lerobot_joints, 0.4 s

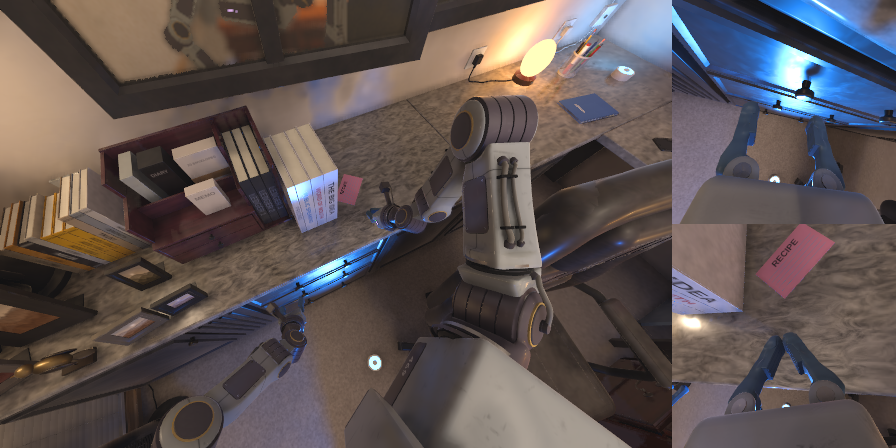R joints 134 38 -30 130 -28 39 134, 334 -394 874, 64 -15 -75, -22 -98 0, 0. L joints 73 0 37 84 3 43 -41, 370 -23 703, 55 -38 -74, -42 -90 14, 53. Torso joints 483. Base. Head -51 64. Camera 200 -48 1505, 28 -34 -90, -77 -64 0
{"right_j1.pos": 134.2, "right_j2.pos": 38.3, "right_j3.pos": -30.3, "right_j4.pos": 130.2, "right_j5.pos": -27.8, "right_j6.pos": 39.2, "right_j7.pos": 133.6, "right_grip.pos": 0, "left_j1.pos": 73.2, "left_j2.pos": -0.4, "left_j3.pos": 36.9, "left_j4.pos": 84.3, "left_j5.pos": 2.6, "left_j6.pos": 42.7, "left_j7.pos": -41.4, "left_grip.pos": 74, "t1.pos": 482.8, "forward.pos": 0.0, "left.pos": 0.0, "turn_left.pos": 0.0, "pan.pos": -50.6, "tilt.pos": 63.6}

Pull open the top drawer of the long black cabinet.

{"right_j1.pos": 134.2, "right_j2.pos": 38.3, "right_j3.pos": -30.3, "right_j4.pos": 130.1, "right_j5.pos": -27.9, "right_j6.pos": 38.9, "right_j7.pos": 133.5, "right_grip.pos": 0, "left_j1.pos": 65.8, "left_j2.pos": -11.0, "left_j3.pos": 29.9, "left_j4.pos": 73.3, "left_j5.pos": -2.3, "left_j6.pos": 49.5, "left_j7.pos": -47.3, "left_grip.pos": 74, "t1.pos": 482.9, "forward.pos": 0.0, "left.pos": 0.0, "turn_left.pos": 0.0, "pan.pos": -50.6, "tilt.pos": 63.6}
